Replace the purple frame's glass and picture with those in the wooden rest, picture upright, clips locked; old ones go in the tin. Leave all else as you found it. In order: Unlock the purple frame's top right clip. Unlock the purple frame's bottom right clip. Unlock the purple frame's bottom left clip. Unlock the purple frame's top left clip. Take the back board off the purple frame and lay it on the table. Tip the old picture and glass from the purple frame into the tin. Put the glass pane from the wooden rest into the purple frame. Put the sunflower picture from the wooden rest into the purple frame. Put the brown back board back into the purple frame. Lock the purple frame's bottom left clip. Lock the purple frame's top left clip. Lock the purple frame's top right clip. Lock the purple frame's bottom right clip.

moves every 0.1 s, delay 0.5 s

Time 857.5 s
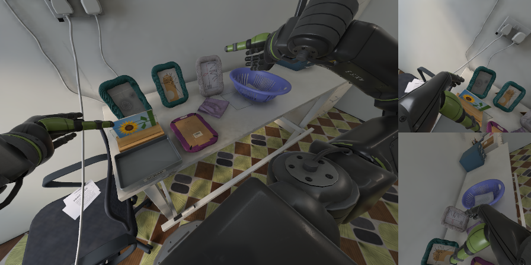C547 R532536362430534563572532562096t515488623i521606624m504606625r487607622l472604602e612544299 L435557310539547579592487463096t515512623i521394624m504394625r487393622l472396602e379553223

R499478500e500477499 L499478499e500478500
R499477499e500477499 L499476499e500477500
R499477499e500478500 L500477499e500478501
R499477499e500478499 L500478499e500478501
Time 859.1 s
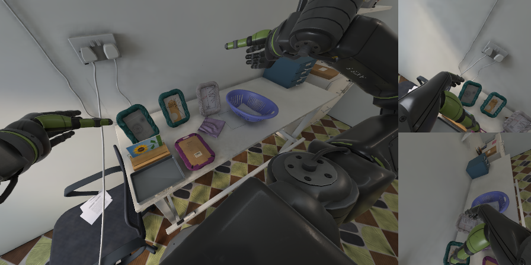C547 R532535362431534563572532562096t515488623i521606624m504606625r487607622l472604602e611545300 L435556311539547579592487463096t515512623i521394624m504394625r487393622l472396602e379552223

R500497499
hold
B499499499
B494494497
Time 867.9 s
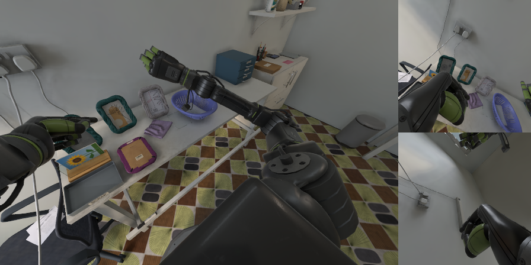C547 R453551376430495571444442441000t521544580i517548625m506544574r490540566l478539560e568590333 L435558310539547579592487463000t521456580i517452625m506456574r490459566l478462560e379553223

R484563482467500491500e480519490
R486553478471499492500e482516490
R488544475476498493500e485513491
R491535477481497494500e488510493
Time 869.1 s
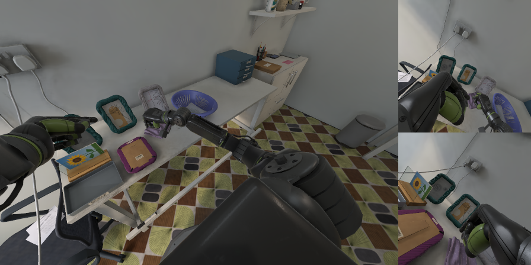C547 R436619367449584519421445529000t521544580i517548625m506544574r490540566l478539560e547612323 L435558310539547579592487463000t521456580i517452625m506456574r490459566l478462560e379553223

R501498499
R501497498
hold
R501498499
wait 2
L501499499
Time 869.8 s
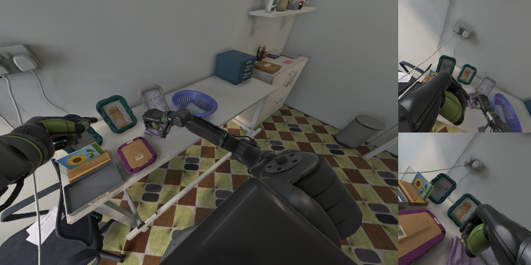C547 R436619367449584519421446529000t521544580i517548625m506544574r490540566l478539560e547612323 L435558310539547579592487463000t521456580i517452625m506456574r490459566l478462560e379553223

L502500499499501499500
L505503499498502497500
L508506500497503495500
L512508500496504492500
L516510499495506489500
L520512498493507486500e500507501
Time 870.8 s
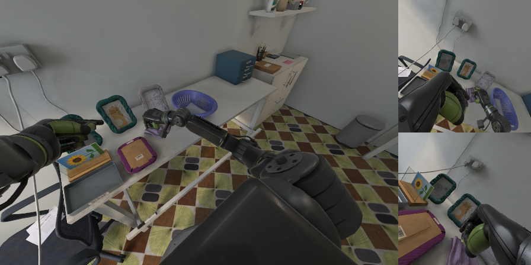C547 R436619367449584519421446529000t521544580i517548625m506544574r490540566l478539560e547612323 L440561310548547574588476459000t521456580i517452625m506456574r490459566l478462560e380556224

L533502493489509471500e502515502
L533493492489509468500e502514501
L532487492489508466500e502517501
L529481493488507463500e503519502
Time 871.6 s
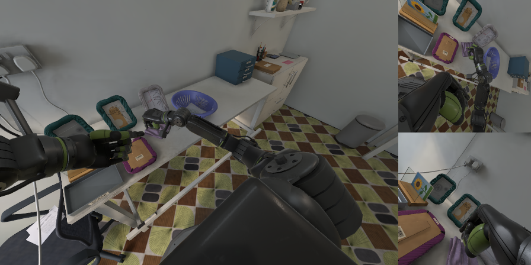C547 R436619367449584519421446529000t521544580i517548625m506544574r490540566l478539560e547612323 L466565306588514546535417457000t521456580i517452625m506456574r490459566l478462560e381566226

L485460514484498453500e507524500
L472464521482496452500e507524499
L461470526481495452500e508523499
L453480530480493453500e509524498
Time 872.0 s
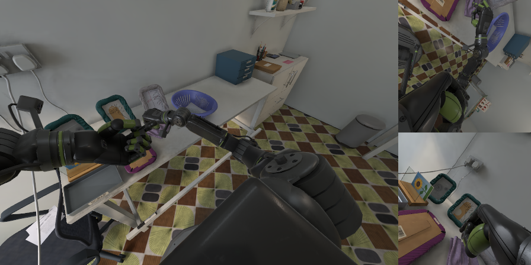C547 R436618366449584519421446529000t521544580i517548625m506544574r490540566l478539560e547612323 L475551305585468541477406475000t521456580i517452625m506456574r490459566l478462560e383574226

L446492533478492454500e510524498
L441505534477491454500e510524497
L440519534476491455500e510523497
L442533532474491457500
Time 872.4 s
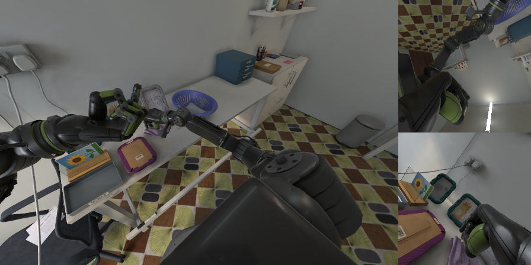C547 R436619366449584519421446529000t521544580i517548625m506544574r490540566l478539560e547612323 L465533313546433558420440494000t521456580i517452625m506456574r490459566l478462560e385582226

L447544528473492459500
L453554523473492460500e512521496
L460561517473493462500e513521496
L470565511473494465500e511518495
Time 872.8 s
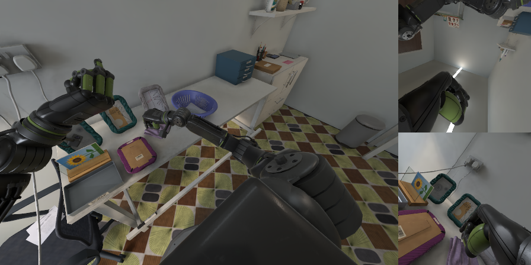C547 R436619366449584519421446529000t521544580i517548625m506544574r490540566l478539560e547612323 L438532329492444582400503493000t521456580i517452625m506456574r490459566l478462560e389592225

L478566506474496467500e510516495
L487564501476497470500e510515496
L494561496477498472500e509513496
L501556492478499474500e508511496
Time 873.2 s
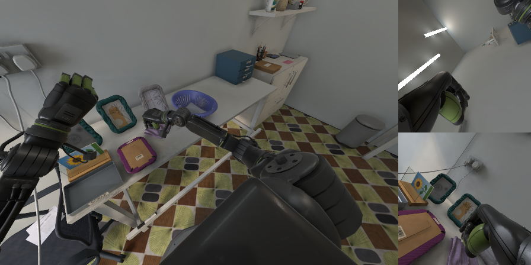C547 R436619366449584519421446529000t521544580i517548625m506544574r490540566l478539560e547612323 L415555341462496592421553470000t521456580i517452625m506456574r490459566l478462560e393600223

L505549490480500476500e508510497
L508542489482501479500e507508497
L509537489484501482500e506507497
L509529489487501485500e505506498
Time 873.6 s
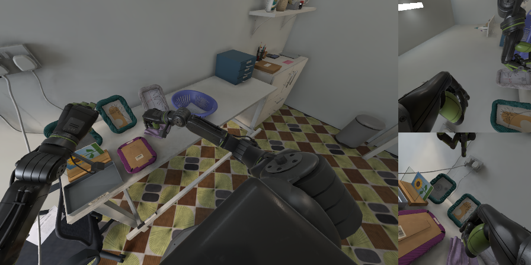C547 R436619366449584519421446529000t521544580i517548625m506544574r490540566l478539560e547612323 L407586344468548582453567443000t521456580i517452625m506456574r490459566l478462560e397606220

L509524489489502487500e504505498
L508517491492502490500
L507511493494501493500
L504507495496500495500
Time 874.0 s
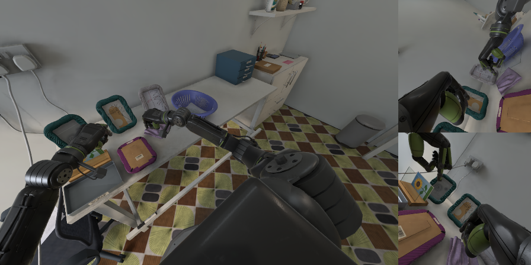C547 R436619366449584519421446529000t521544580i517548625m506544574r490540566l478539560e547612323 L410609339491577563475560424000t521456580i517452625m506456574r490459566l478462560e400610218

L502502497498500498500
hold
hold
hold
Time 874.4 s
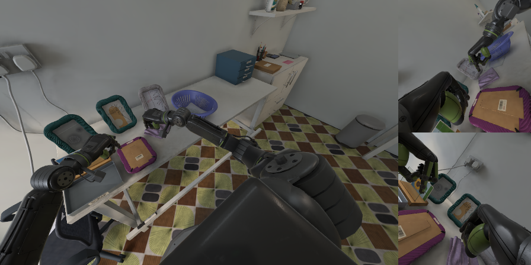C547 R436619366449584519421446529000t521544580i517548625m506544574r490540566l478539560e547612323 L414619335506586551483552416000t521456580i517452625m506456574r490459566l478462560e402612217

hold
L500499499
L500498499
L500498498
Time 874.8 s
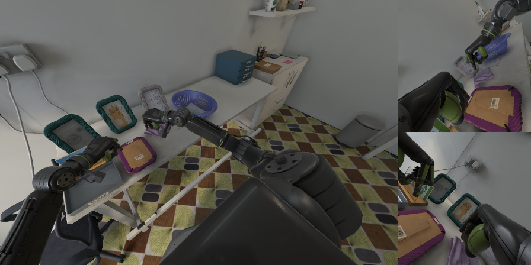C547 R436619366449584519421446529000t521544580i517548625m506544574r490540566l478539560e547612323 L415620334509587549485550415000t521456580i517452625m506456574r490459566l478462560e402612217

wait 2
R500500499 L501500499
R500505499 L501505499
R500511499 L501511499
R500514499 L500514499
R501515499 L500514499
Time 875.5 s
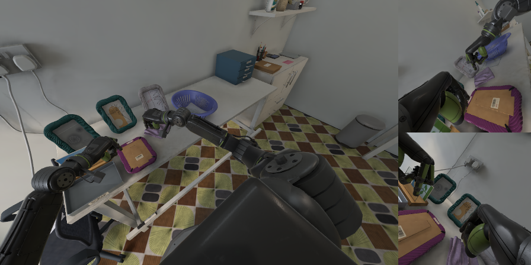C547 R436619366449584519421446529000t521544580i517548625m506544574r490540566l478539560e547612323 L415620333509587549484550415000t521456580i517452625m506456574r490459566l478462560e402612217

R501515498 L501514499
R500513499 L501513499
R500507499 L500508499
L500502499501500500500
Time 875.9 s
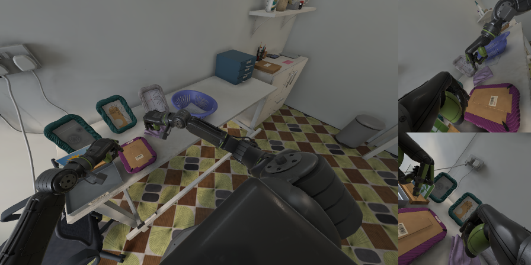C547 R436623367449584519421446529000t521544580i517548625m506544574r490540566l478539560e548613322 L415624334509587549484550415000t521456580i517452625m506456574r490459566l478462560e402613216

R501499499
hold
hold
R500499499
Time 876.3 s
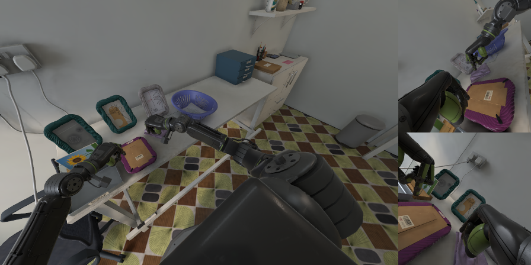C547 R436629366449584519421446529000t521544580i517548625m506544574r490540566l478539560e548614321 L415630333509587549484550415000t521456580i517452625m506456574r490459566l478462560e404614215

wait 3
R494501499 L501505501
R485504499499499500500 L501513503
R472510499 L502519504500499500500
R463513500 L502520504
R464515499501499500500 L501516502
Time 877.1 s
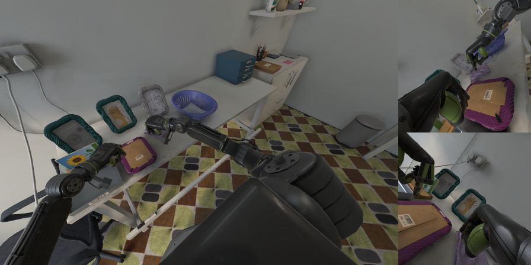C547 R436629367449584519421446529000t521544580i517548625m506544574r490540566l478539560e548614321 L415630334509586550484550415000t521456580i517452625m506456574r490459566l478462560e404615215

R472513499 L500510500
R486510498 L501507499
R498507498 L501505499
R506503498 L501505499
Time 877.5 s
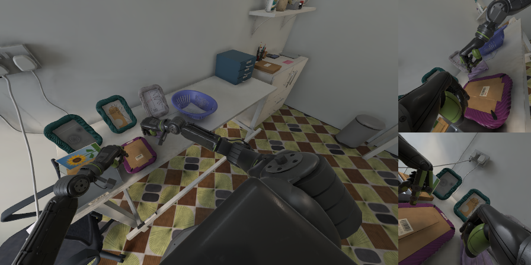C547 R425633367449584518421446529000t521544580i517548625m506544574r490540566l478539560e537614321 L416638335509586549485550415000t521456580i517452625m506456574r490459566l478462560e406616216

R508501498
R508500499
R508500500i500499500
R508499501
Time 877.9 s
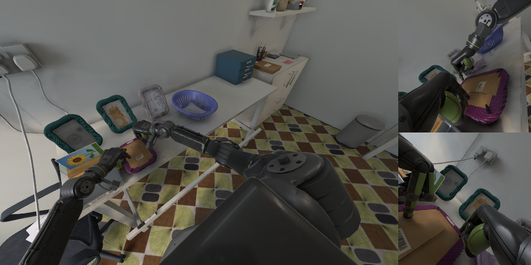C547 R417638367449584518421446528000t521544580i517548625m506544574r490540566l478539560e530614321 L416641336509586550485551415000t521456580i517452625m506456574r490459566l478462560e407617216

R507498501
R504494499 Li500501500
R504489494
R512491481
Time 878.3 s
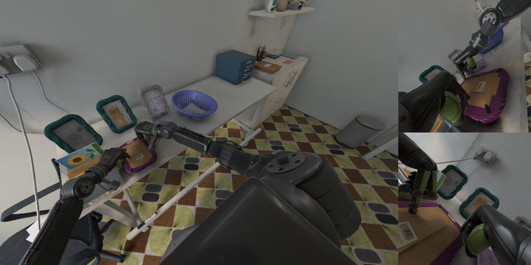C547 R420639366449584518421446528000t521544580i517549625m506544574r490540566l478539560e533615320 L415641336509586550485551415000t521456580i517452625m506456574r490459566l478462560e407617216

R522496469
R527499461
R529500458
R529500458
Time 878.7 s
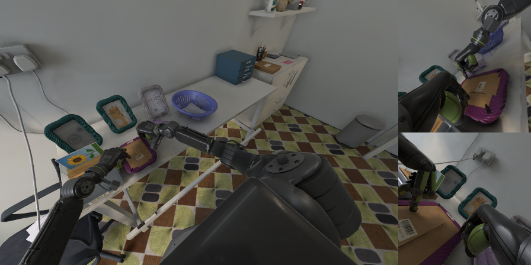C547 R422636366449584518421446528000t521544580i517548625m506544574r490540566l478539560e535615320 L415641336509586550485551415000t521456580i517452625m506456574r490459566l478462560e407617216

R529501459
R524502466
R517504475
R509505488 Li500502499
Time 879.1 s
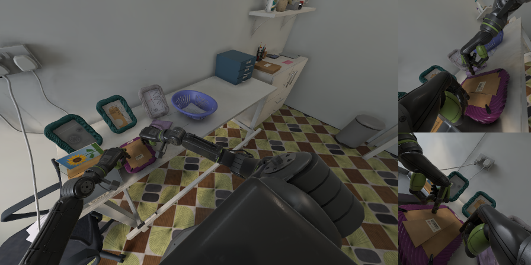C547 R433636350448584518421445528000t521544580i517548624m506544574r490540566l478539560e548622310 L415641336509586550485551415000t521456580i517452625m506456574r490459566l478462560e406617217

R502506498
R499504505 Li501503499
R499501507
R500499508
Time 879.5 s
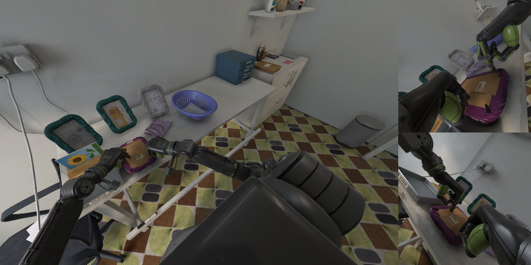C547 R443637336448584518421445528000t521544580i517548624m506544574r490540566l478539560e559626300 L415641336509586550485551415000t521456580i517451625m506456574r490459566l478462560e406617217

R501499508 Li500503499
R503499507
R503498506
R501494504
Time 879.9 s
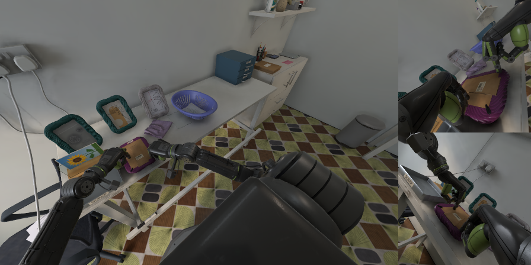C547 R444639337448584518421445528000t521544580i517547624m506544574r490540566l478539560e559626300 L415641336509586551485551415000t521456580i517452625m506456574r490459566l478462560e406617217

R499488504
R498482512
R499478524e495490520
R500476530
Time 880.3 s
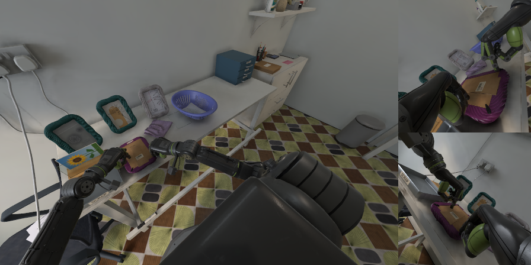C547 R445638340448584518421445528000t521544580i517548625m506544574r490540566l478539560e560624303 L415641336509586551485551415000t521456580i517452625m506456574r490459566l478462560e406617217

R501477530
R501482524
R501488515
R500494506
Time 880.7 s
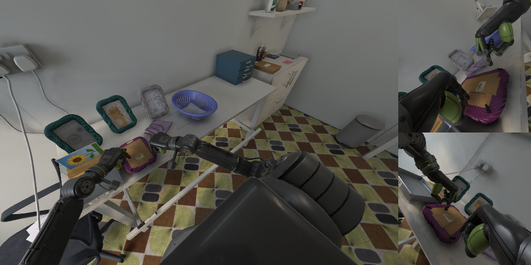C547 R444632346449584518421446528000t521544580i517548624m506544574r490540566l478539560e559622308 L415641336509586551485551415000t521456580i517452625m506456574r490459566l478462560e406617217

hold
R500499499
hold
hold
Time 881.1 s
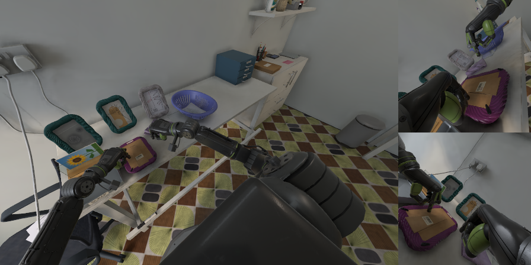C547 R445624356449584518421446528000t521544580i517548624m506544574r490540566l478539560e558616316 L415641336509586551485551415000t521456580i517452624m506456574r490459566l478462560e406617217

hold
hold
R500500499
Li500502499
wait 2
Rt500500502i500503501 L501505498i501504499
Rt499498518i498517504 Li500503499
